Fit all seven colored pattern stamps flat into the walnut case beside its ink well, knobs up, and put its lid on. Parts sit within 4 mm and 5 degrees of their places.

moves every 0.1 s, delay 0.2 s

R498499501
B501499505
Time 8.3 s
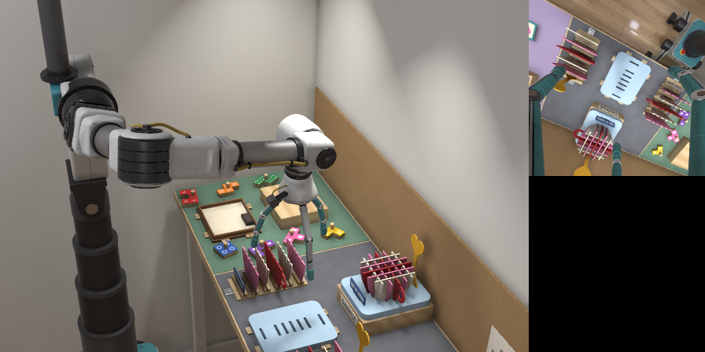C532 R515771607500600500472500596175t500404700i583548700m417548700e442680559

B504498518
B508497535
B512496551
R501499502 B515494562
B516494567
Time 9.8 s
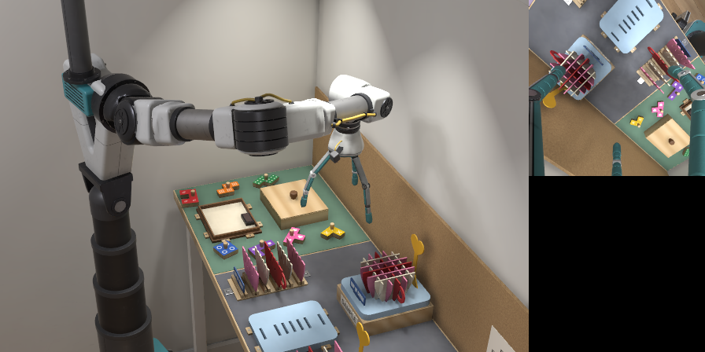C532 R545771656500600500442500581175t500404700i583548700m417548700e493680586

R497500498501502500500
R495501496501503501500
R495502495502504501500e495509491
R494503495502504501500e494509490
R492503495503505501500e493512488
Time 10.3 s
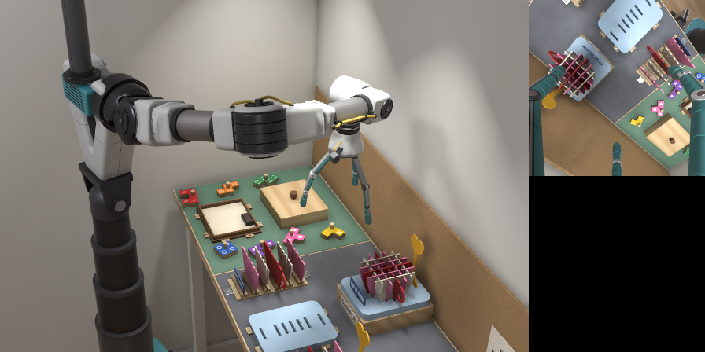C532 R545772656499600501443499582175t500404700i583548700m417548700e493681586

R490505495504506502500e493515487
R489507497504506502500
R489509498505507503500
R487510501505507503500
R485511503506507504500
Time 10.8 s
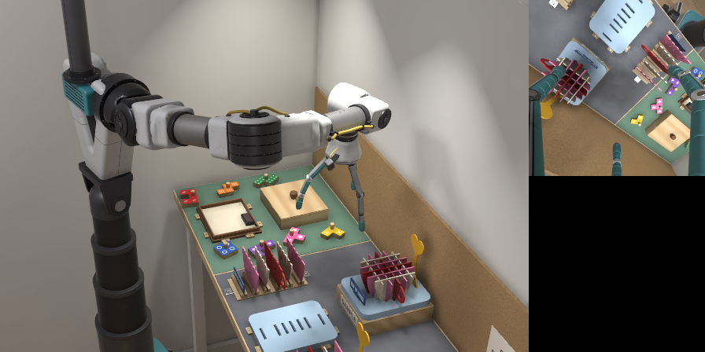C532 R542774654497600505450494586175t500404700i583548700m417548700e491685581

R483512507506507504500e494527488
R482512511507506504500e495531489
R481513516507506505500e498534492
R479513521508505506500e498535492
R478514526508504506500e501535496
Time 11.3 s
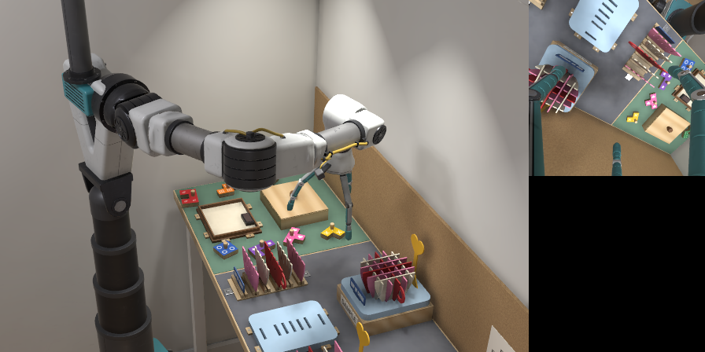C532 R537779656493599514459484590175t500404700i583548700m417548700e488693576

R477513531508503506500e504533500
R475511536508502506500e508532504
R473509540507501506500e509533506
R472507544507500506500e512531510
R470505548507498506500e514528513
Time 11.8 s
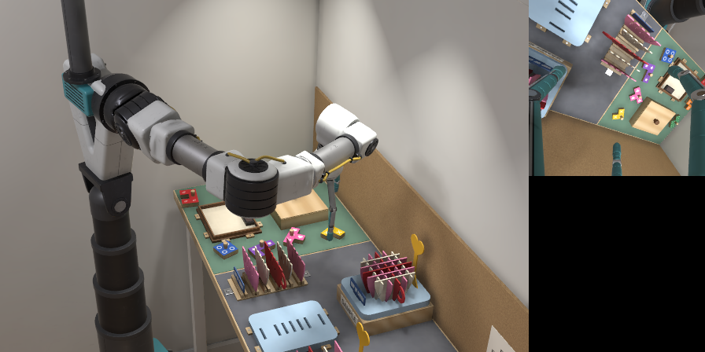C532 R528784668486596525465472589175t500404700i583548700m417548700e489707575

R469502550507497506500e517523518
R468500552506495505500e520520522
R466497552505494504500e521517524
R465494551503493503500e523513527
R464492549502493503500e524509530
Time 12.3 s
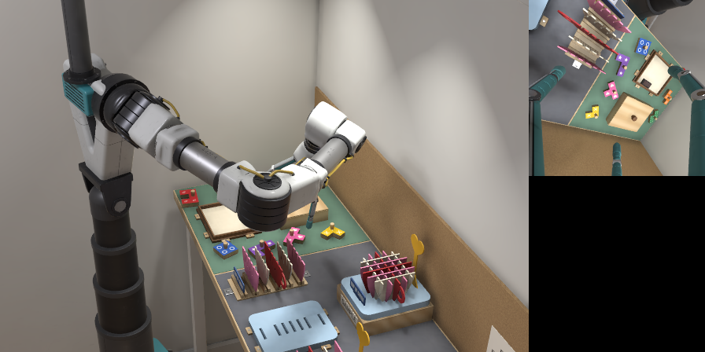C532 R517786687478592533465461585175t500404700i583548700m417548700e495719581

R464490547501492502500e525505533
R464489544500492501500e524501532
R465489540499491499500e524494533
R465489535498491498500e523488534
R468489530497491497500e521484532
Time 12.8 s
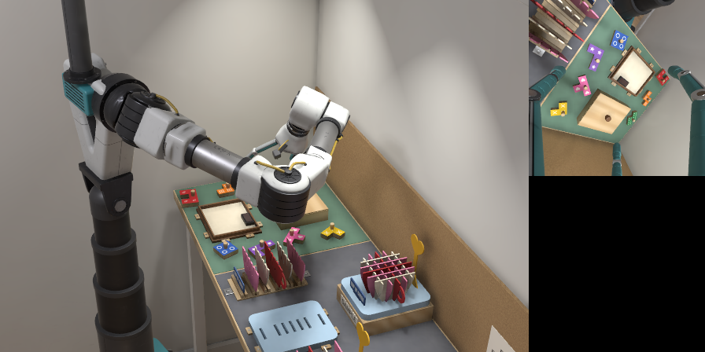C532 R503783705472590532458458580175t500404700i583548700m417548700e505724594

R470489525496491496500e520478534
R472490521495492495500e518476532
R475491516495492494500e515472529
R478491512494493493500e513471528
R482492508494494492500
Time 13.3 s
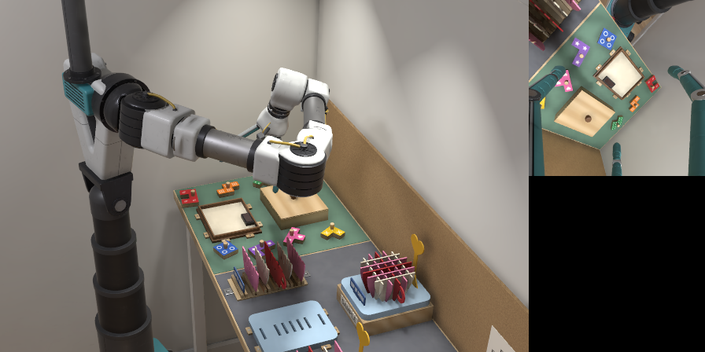C532 R492780716473593524447464577175t500404700i583548700m417548700e515718609

R485493505493495492500
R489494502493496491500
R491495500493496491500e504459520
R494495498493497491500e502453516
R497495496493498491500e499451516
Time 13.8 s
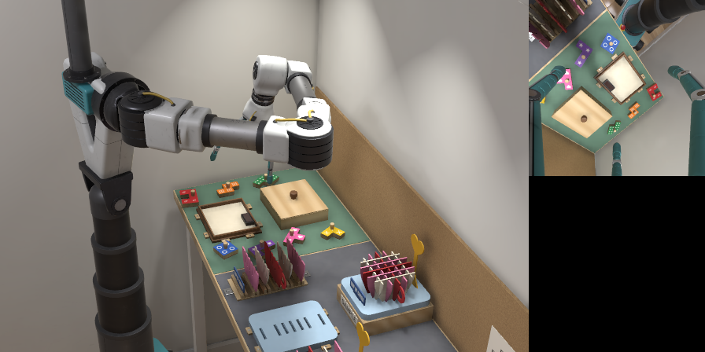C532 R487778718481597514438477575175t500404700i583548700m417548700e520709621

R498495494494499492500e497463512
R500496493494499492500e497470509
R501496494495499493500e497475507
R501496494495500494500e497478506
R502496495496500494500e497482504
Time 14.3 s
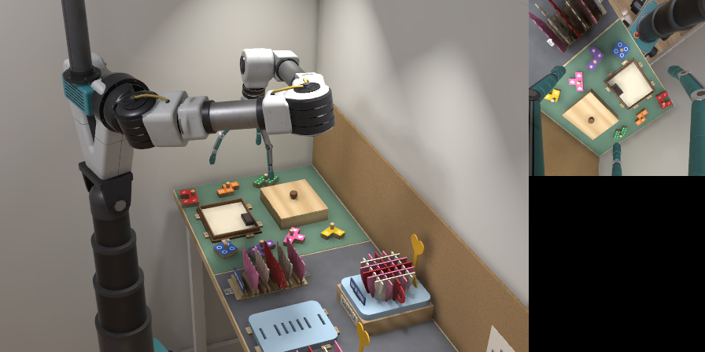C532 R487776715492600506434490575175t500404700i583548700m417548700e520693628

R501497495497500495500e496484503
R501497496497500496500
R500497497
hold
R499498500499500499500
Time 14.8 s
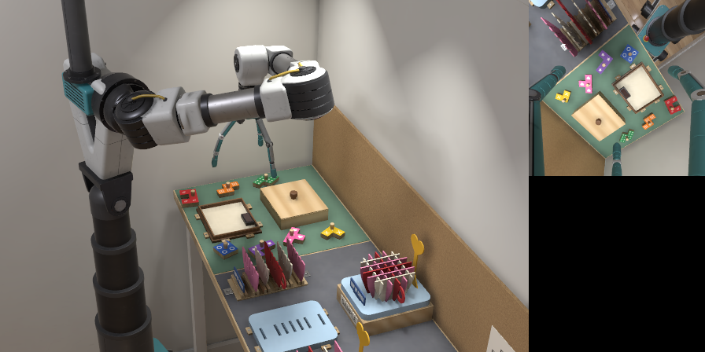C532 R488776713499600501434499575175t500404700i583548700m417548700e519685631

R499499500
hold
hold
hold
hold
R497498500
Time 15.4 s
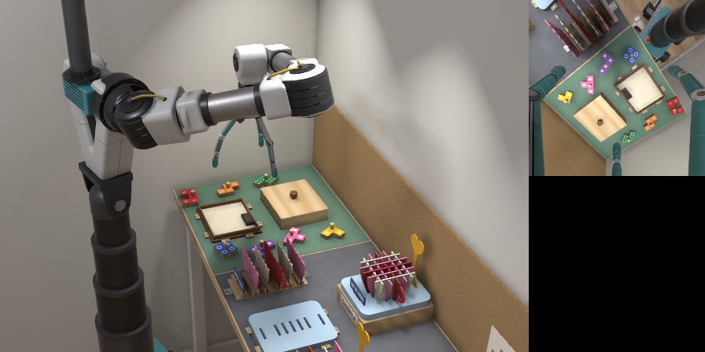C532 R489775713500600500434500575175t500404700i583548700m417548700e519684632

hold
hold
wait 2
R509503502501503500500t500504500i496498500m504498500
R520506504501507499500t500510500i491495500m509495500
R531511506501511499500t500512500i490494500m510494500
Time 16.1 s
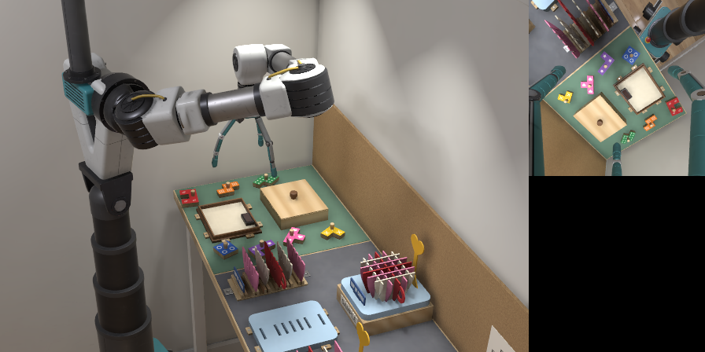C532 R488775713500600500434500575175t500404700i583548700m417548700e519684632

R538514508501513499500t500511500i491495500m509494500
R542516509501514499500t500511500i491495500m509495500e501509494
R543517508501514499500t500511500i491495500m510495500
R543518508501514498500t500511500i491495500m510495500
R542519508502514498500t500511500i490494500m509494500
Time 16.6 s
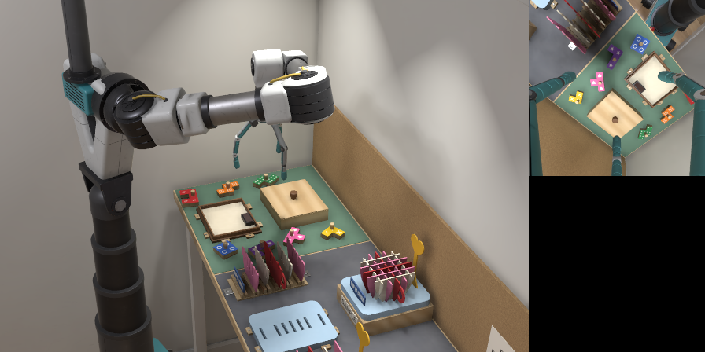C532 R500779715500600501444499583146t500421700i569540700m431539700e519687630

R542521508502514498500t500511500i490494500m509494500
R541522508502514498500t500511500i490494500m510494500
R540524508501513498500t500511500i490494500m510495500
R539525508501513498500t500511500i490494500m510495500
R538527508501513498500t500511500i490494500m510494500
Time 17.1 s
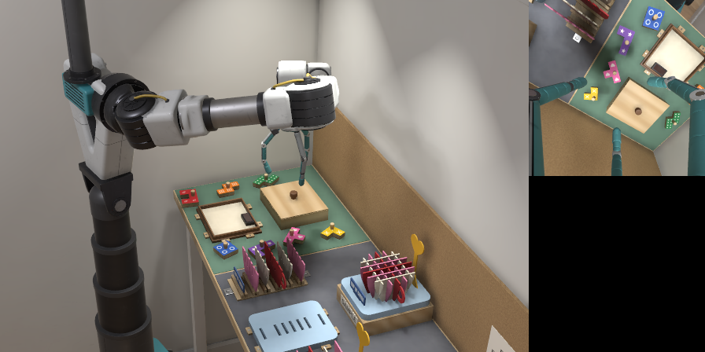C532 R519788718502600503462499592106t500441700i552530700m448530700e520691631

R537529507501512498500t500512500i490494500m510494500e504514510
R535531507501512498500t500512500i490494500m510494500e504514512
R533533506501511498500t500512500i490494500m510494500
R530536506501510498500t500512500i489494500m511494500
R528538505501509499500t500513500i489494500m511494500
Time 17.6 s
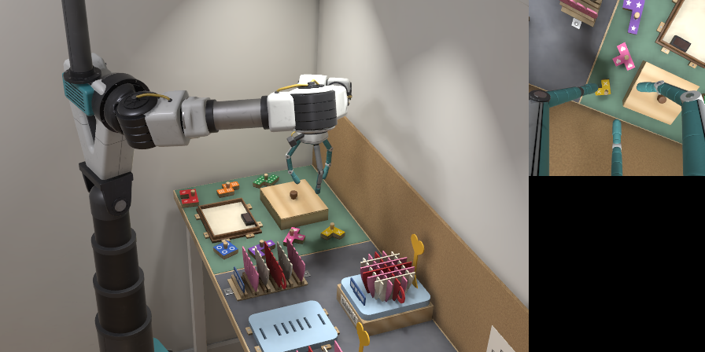C532 R534800721504600503478498598068t500461700i536520700m464521700e522696635

R524540505501508499500t500513500i489494500m511494500
R521542504501507499500t500506500i489494500m511494500
R516544503500506499500t500506500i495497500m505497500
R512545503500505499500i496497500m504497500
R508541502t500510497i490494496m510494496
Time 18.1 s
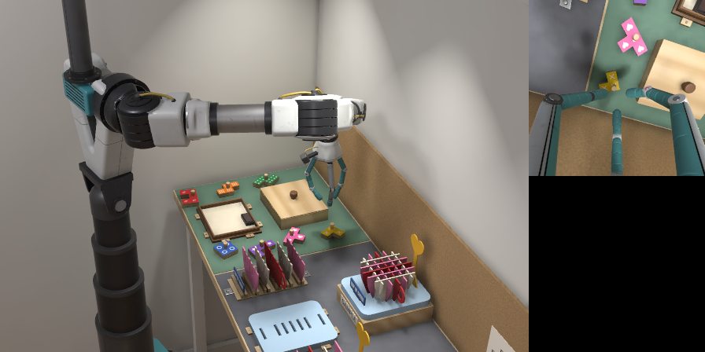C532 R544815723505600503489498599031t500478700i519511700m481511700e523704641

R504535501t500501500i498499500m502499500
R501523501
hold
Rt500499500
hold
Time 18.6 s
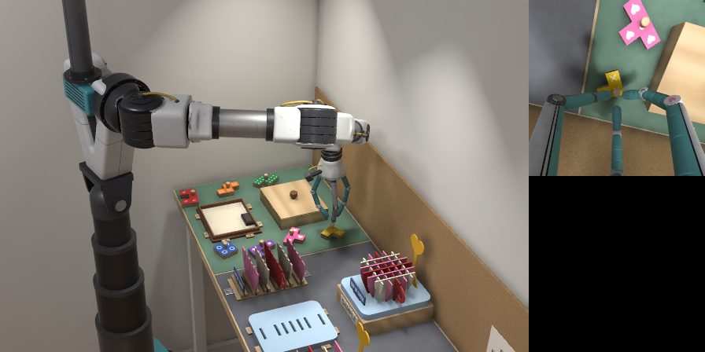C532 R548830723506600502493498600022t500482700i515509700m485509700e524713646

hold
hold
R499506500e500503503
R498513499t500502500i499499500m502499500
R498518499t500504499i494497498m506497498
R498517500t500502500i498499500m502499500
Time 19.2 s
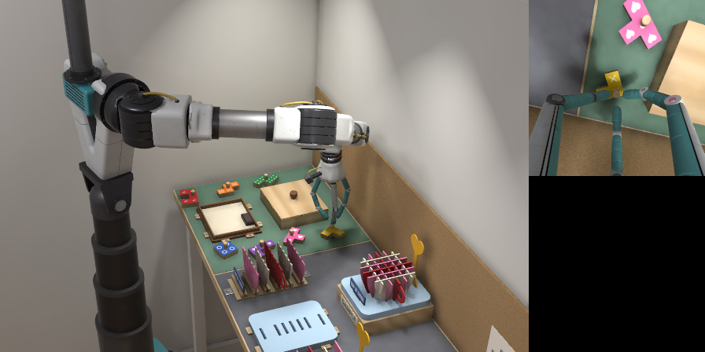C532 R548831723506600503493498600023t500482699i516509700m484509700e524713647

R499512500t500504500i496498500m504498500
R499506500i497498501m503498501
R499502500t500504500
Ri497498499m503498499
Rt500506498i492495496m508495496
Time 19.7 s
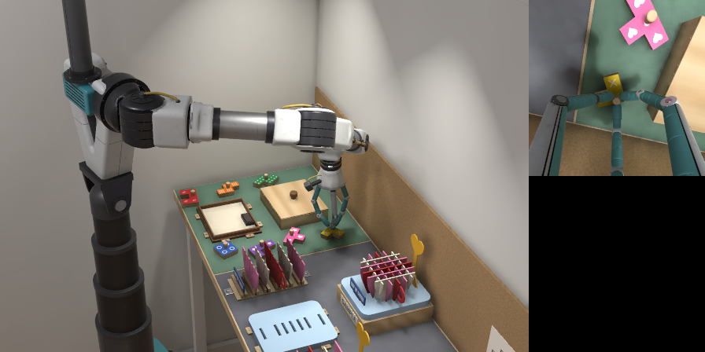C532 R548837723506600503493498600011t500487699i510506700m490506700e524716648

Rt500510496i487492494m513492494
Rt500510496
Ri488493495
R498496500
R498487500
R495475500500497499500
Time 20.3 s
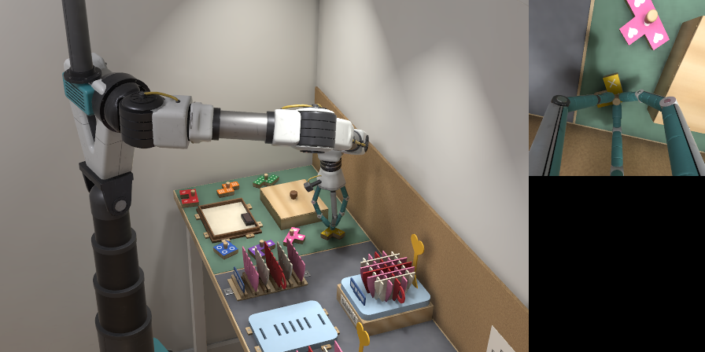C532 R548837723506600503493498600008t500489699i509505699m491505699e524716648

R487463500500487499500
R477457500500475500500
R467462501500464500500
R461472500500457500500
R458483501500453500500
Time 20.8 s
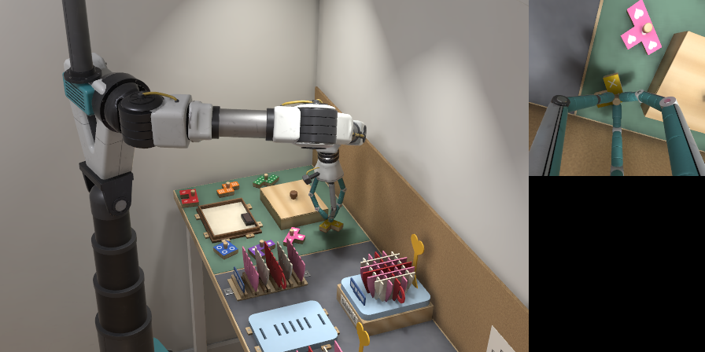C532 R546830723507600503486498599008t500489699i509505699m491505699e524711645

R457490501499451500500
R457494501499451500500
R456497501500451500500
R456498501500451501500
R456499501500451501500
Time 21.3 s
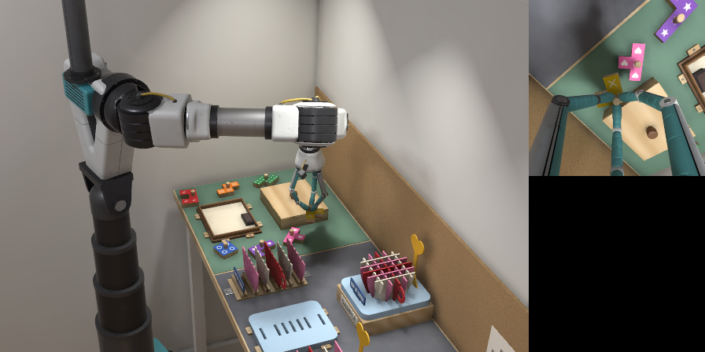C532 R531821724504600506434498575008t500489699i509505699m491505699e523708640

R457498501500451500500
R457499501500451500500
R456499502500451500500
R456499502500451500500
R456499502500450500500
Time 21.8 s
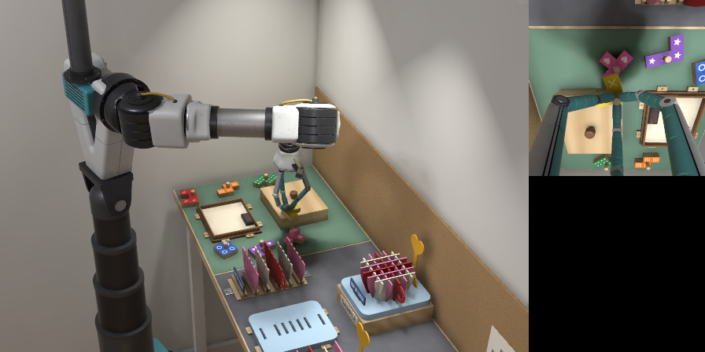C532 R513821724499600507401498512008t500489699i509505699m491505699e524709640

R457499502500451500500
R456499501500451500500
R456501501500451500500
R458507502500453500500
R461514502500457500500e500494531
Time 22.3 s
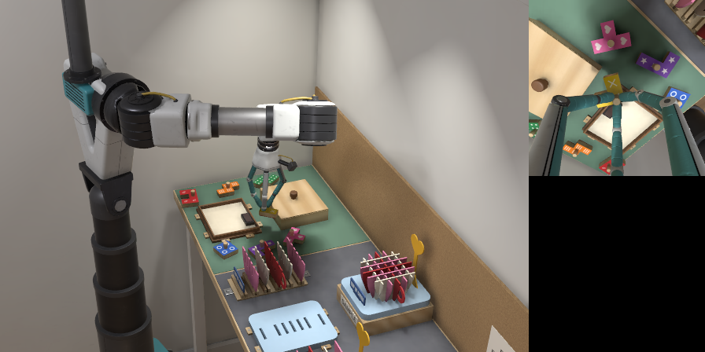C532 R498821725495600505411498454008t500489699i509505699m491505699e524710646

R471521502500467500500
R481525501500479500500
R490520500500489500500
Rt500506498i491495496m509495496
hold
